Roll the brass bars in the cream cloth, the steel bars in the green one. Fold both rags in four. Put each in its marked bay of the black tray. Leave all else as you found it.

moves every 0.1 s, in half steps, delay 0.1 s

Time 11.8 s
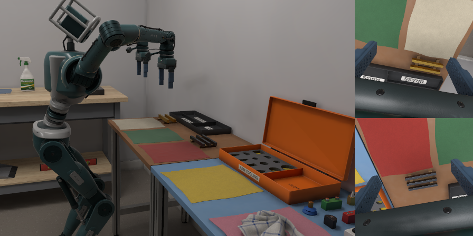C513 R488554659500600500461500592110e437496606 L451553749499600499460500592110e401510803

B502505499
B502503499
B501502500
hold
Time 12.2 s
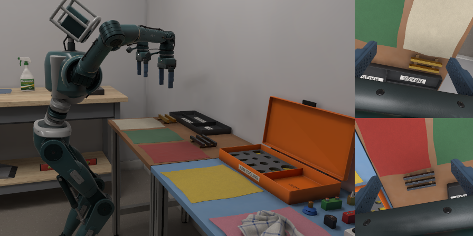C513 R488554661500600500461500592110e436496607 L451553751499600499461500592110e401510804

hold
hold
hold
hold
L499502496496498501500
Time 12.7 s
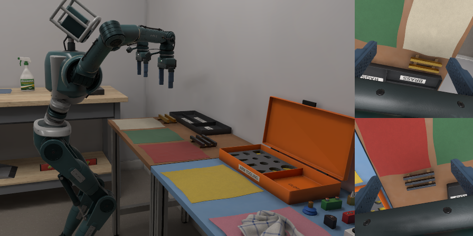C513 R488554661500600500461500592110e436496607 L451553751499600499461500592110e401510805

L496502485491496503500
L496504475485494504500
L494506465479492507500
L489504456472488510500
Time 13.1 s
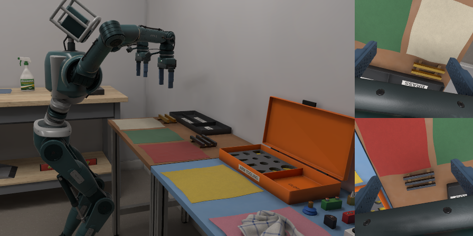C513 R488554661500600500461500592110e436496607 L450554747497600491457507590110e402511805

L486500447466484513500e503518509
L486494437459480518500e502522511
L485484431454476523500e507530509
L486474427449472528500e506536511
